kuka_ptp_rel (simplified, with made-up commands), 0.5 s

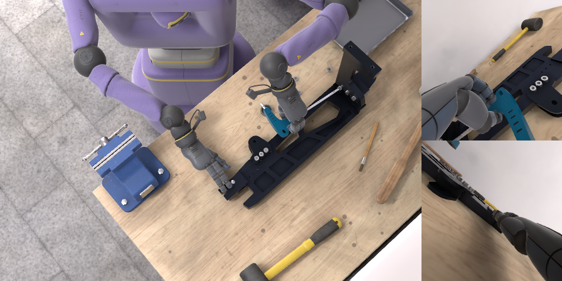R joints 92 -8 -93 55 -142 33 -126, 671 168 -12, 33 25 -91, 73 54 41, 26, tips 51 88 63, 26 130 85, 7 130 85. L joints 108 63 -82 108 63 -98 83, 557 380 99, -2 -5 -100, -74 -67 5, 11, tips 17 -25 105, 26 -52 106, 7 -52 106. Torso joints 242. Camera 1175 323 1672, -33 -9 -94, -4 100 -8

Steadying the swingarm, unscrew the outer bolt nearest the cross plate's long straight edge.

R: PTP_REL {A1 0.09, A2 0.03, A3 0.04, A4 0.11, A5 0.02, A6 0.09, A7 0.01}
R: GRIP(11.0)
L: PTP_REL {A1 -4.58, A2 -1.58, A3 -14.98, A4 17.27, A5 -46.94, A6 -10.27, A7 20.34}
L: GRIP(0.0)
